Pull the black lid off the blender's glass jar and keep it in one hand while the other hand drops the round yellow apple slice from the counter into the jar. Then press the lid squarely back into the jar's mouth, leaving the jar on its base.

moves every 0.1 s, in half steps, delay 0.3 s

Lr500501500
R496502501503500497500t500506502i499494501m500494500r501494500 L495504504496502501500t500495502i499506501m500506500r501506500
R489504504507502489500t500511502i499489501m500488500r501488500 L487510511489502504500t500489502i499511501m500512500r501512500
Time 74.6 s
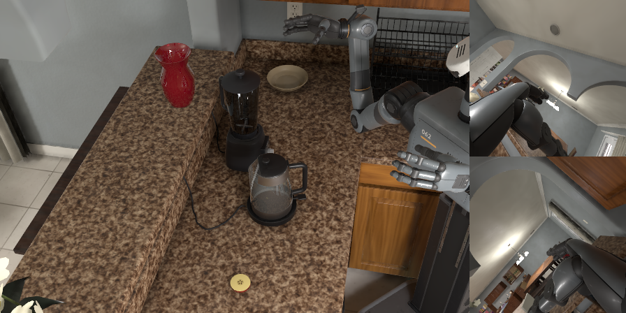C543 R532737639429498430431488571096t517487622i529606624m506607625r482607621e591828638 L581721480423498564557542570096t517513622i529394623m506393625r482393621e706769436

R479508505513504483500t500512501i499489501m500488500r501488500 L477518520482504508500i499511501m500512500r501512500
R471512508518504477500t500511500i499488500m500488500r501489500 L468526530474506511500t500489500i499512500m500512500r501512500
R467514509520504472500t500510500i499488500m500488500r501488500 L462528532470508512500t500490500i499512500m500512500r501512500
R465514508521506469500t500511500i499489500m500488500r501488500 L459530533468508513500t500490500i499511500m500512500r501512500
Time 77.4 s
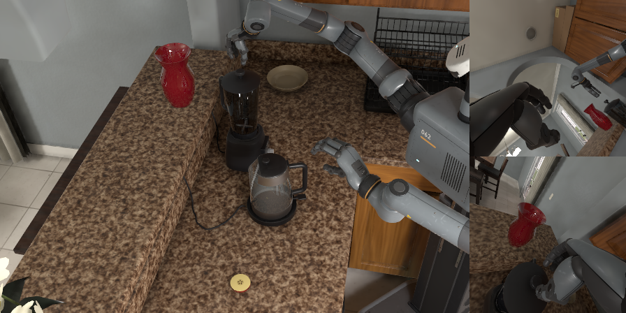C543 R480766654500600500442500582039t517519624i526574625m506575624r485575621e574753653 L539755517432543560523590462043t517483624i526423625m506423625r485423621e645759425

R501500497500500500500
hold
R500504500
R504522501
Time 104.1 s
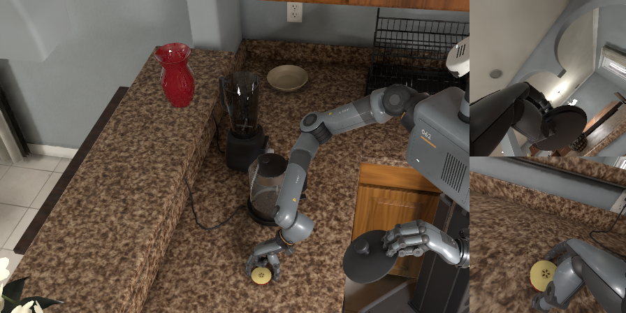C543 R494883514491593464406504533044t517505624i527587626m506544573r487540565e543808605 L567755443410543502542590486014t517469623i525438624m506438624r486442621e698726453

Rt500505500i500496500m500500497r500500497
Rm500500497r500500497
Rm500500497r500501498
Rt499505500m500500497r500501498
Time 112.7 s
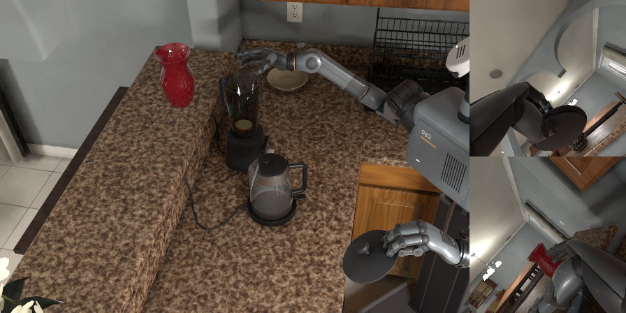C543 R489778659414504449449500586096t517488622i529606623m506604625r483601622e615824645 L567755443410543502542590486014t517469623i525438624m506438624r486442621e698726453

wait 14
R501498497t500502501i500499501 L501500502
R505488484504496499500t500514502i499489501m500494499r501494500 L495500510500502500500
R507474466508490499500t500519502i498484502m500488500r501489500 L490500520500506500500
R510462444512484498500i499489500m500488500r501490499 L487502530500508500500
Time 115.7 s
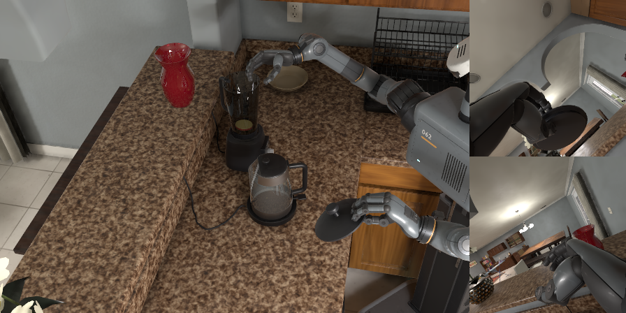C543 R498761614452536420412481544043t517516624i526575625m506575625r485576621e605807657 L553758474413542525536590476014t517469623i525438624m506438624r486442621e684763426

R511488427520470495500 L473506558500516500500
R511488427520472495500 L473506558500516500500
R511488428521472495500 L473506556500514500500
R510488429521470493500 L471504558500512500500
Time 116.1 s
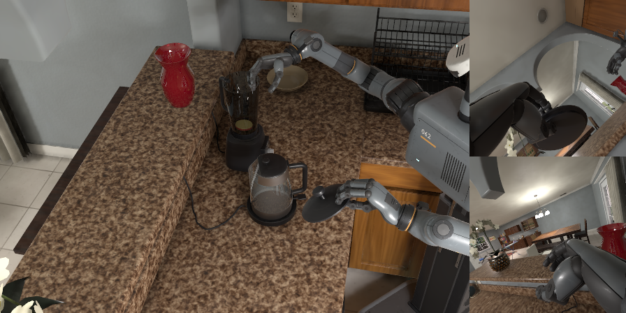C543 R500759599473550418404480520039t517519624i526574625m506574625r485575621e596799660 L546759488416542534534590472014t517469623i525438624m506438624r486442621e670766423

R511488427519470494500 L471504558500514500500
R511488427520472495500 L473504558500514500500
R511488427520472495500 L473504556500514500500
R513488426520472495500 L473504558500514500500
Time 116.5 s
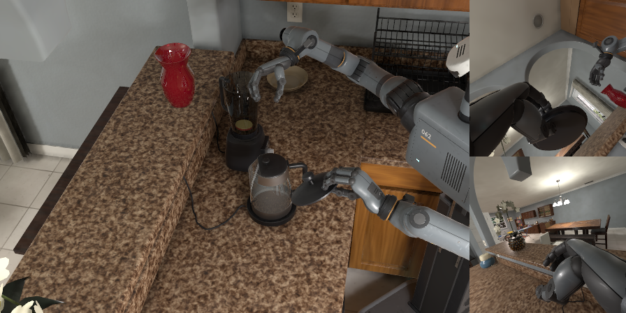C543 R503757583494564423402484494040t517519624i526575625m506575625r485575621e584787660 L540761501420542543531590468014t517469623i525438624m506438624r486442621e655767423

R513488426521470495500 L473504558501514502500
R511488427521470495500 L472506554501514502500
R510488425519472494500 L473506551500512500500
R511490427517474494500 L480504545500510500500
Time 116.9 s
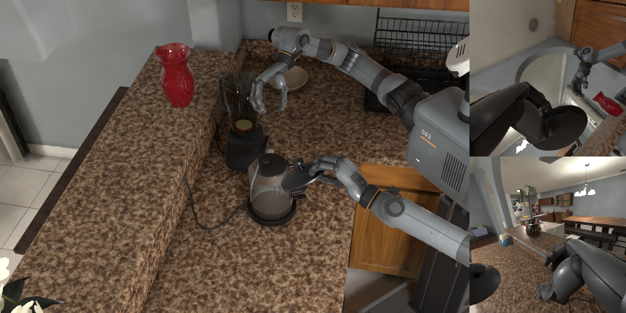C543 R506755567512575435405490471040t517519624i526575625m506575625r485575621e573770656 L534762514425543551527590465014t517469623i525438624m506438624r486442621e641767425

R511490435516476497500 L483502537500510500500
R512492447514480497500 L488500527
R509496463508486497500 L494500519500504500500
R504498482504494499500 L498500511
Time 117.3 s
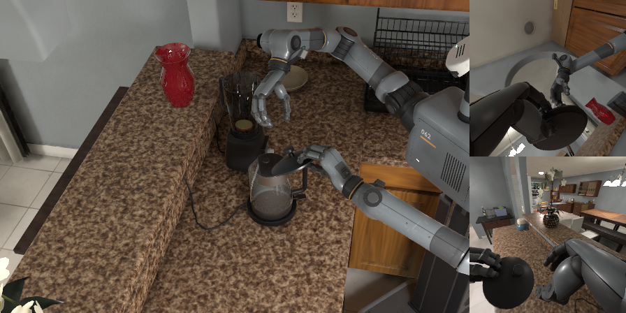C543 R509752551528583451413500450040t517519624i526575625m506575625r485575621e568748647 L528763525430543558524590463014t517469623i525438624m506438624r486442621e630766429

hold
Lm500504499r500503499
L500498500
R502502499
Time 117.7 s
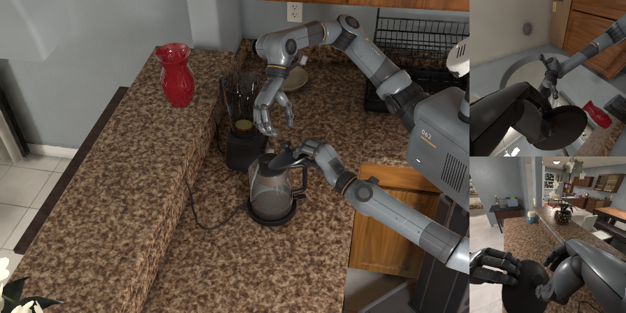C543 R510751545533585459418504443040t517519624i526575625m506575625r485575621e568740642 L527763529432543560523590462014t517469623i525438624m506438624r486442621e627766431

R506514494497500499500
R511528490495500498500
R513536487495502498500
R513536487496502499500
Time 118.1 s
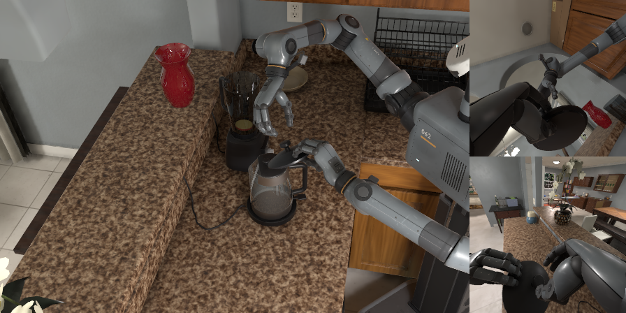C543 R510752545533585458418504443040t517519624i526575625m506575625r485575621e568741643 L527763529432543560523590462014t517469623i525438624m506438625r486442621e628766431

R513532487497500499500
R511526488497500499500
R511522488
R509518489
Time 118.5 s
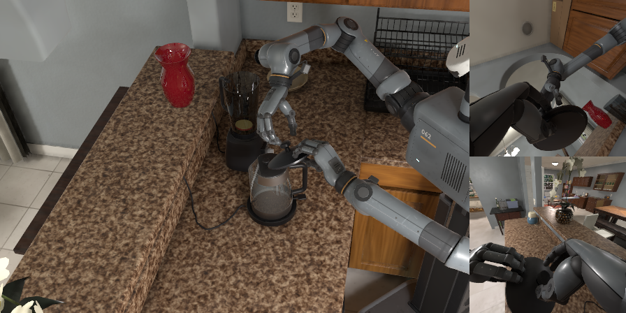C543 R513760542534583455417503444040t517519624i526575625m506575625r485575621e567745645 L526763529432543560523590462014t517469623i525438624m506438625r486442621e628766431

R506512494
hold
hold
R500498500t500503500i500496500m500497500r500497500
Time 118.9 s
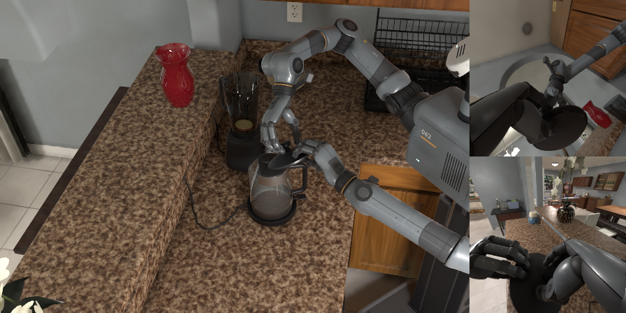C543 R515764539534582455417503444040t517519624i526575625m506575625r485575621e567746646 L527763529432543560523590462014t517469623i525438624m506438625r486442621e628766431

Rt500505500i499494500m500495500r500495500
Rt500505500i499494500m500495500r500495500
Rt500505500i499494500m500495500r500495500
Rt500504500i499494500m500495500r500495500
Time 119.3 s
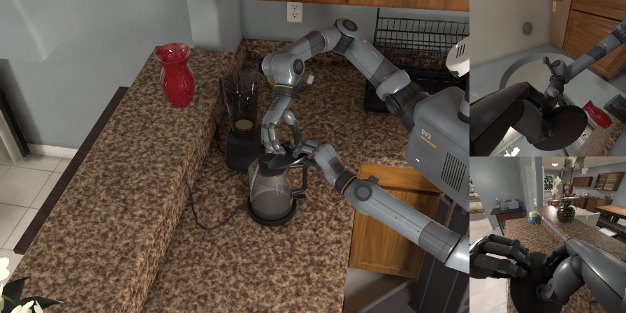C543 R515764539534582455417503444035t517521624i526571625m506572625r485572621e567746646 L527763529432543560523590462014t517469623i525438624m506438625r486442621e628766431

Rt500504500i499494500m500495500r500495500
Rt500504500i499493500m500495500r500495500
Rt500505500i499493500m500495500r500495500
Rt500505500i499493500m500495500r500495500
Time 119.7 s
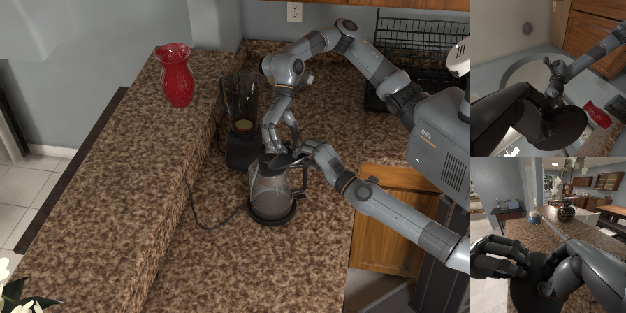C543 R515764539534582455417503444023t517526624i525564625m506566625r486566621e567746646 L527763529432543560523590462014t517469623i525438624m506438625r486442621e628766431

Rt500505500i500499499m500495500r500495500
Rt500504499i500495498m500499499r501492500
Rt501511496i499492497m500498498
Rt501517494i499489496m500495497 Lt503485495m500505498r500503499
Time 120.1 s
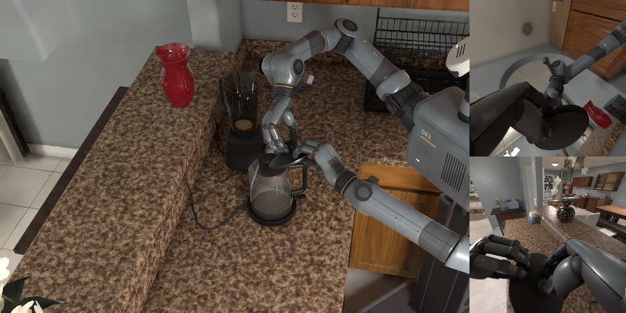C543 R515764539534582455417503444015t517530624i525559626m506562625r486560621e567746646 L527763529432543560523590462014t517469623i525438624m506438625r486442621e628766431

Rt501518494i499489496
Rt501516495i499489496m500494498
hold
hold
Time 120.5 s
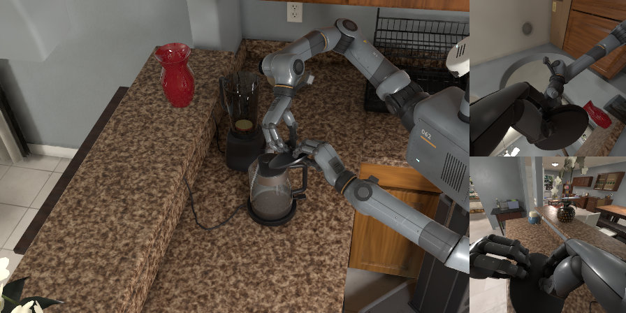C543 R515764539534582455417503444010t517533623i524557624m506562624r487554621e567746646 L527763529432543560523590462014t517468623i525438624m506438625r487443621e627766431

Lt501492498i500505499m500502499r500501500
Lt500501500i500501500m500501500r500501500
Li500499500m500499500r500499500
Lt500501500i500499500m500498500r500498500
Lt500501500i500498500m500497500r500497500
Lt500503500i500497500m500497500r500497500
Lt500509500i501492500m500491500r499488500
Li501491500m500491500r499487500
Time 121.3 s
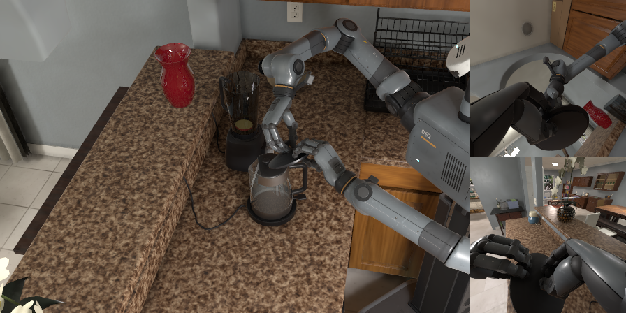C543 R515764539534582455417503444010t517533623i524557624m506562625r487554621e567746646 L527763529432543560523590462018t517471623i525436625m506436625r486441621e628766431

Lr499489500
Li500497500
hold
hold
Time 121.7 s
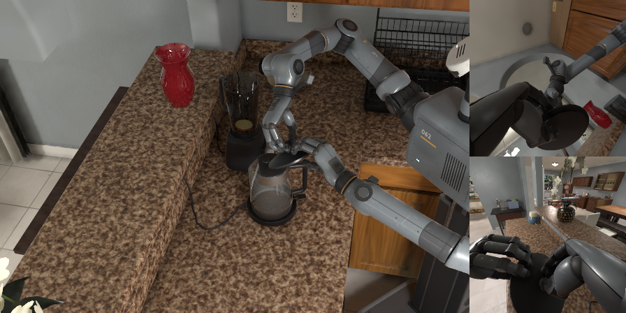C543 R515764539534582455417503444010t517533623i524557624m506562625r487554621e567746646 L527763529432543560523590462035t517479623i526427625m506427625r485428621e628766431

Rt503515495m500493497 L510494492
L524486479
R499500509502504499500 L543474464
R495500527506510500500 L558462448
R490498550509518501500 L568456441502502499500
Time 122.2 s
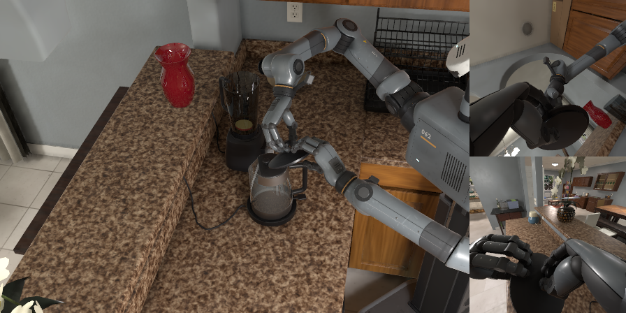C543 R515764539534582455417503444010t517533623i524557624m506562624r487554621e567746646 L528762528432543560523590462037t517479623i526426625m506426625r485426621e631764429

R484498569511526501500 L569456442
R477502582515532499500e512542523 L558464453
R474502589516534499500 L541474465
R472504590516534499500 L524484477e541478503
